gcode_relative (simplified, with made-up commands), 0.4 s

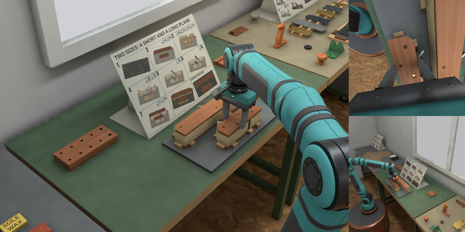R 219 -371 926, 0 0 -100, 87 -50 0, 55. Base. Camera 183 705 1730, 17 -79 -60, -98 -21 -1

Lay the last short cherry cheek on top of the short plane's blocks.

G91 G1 X-0.1 Y0.1 Z-1.9 A0.1 B0.1 C0.0 S66.5
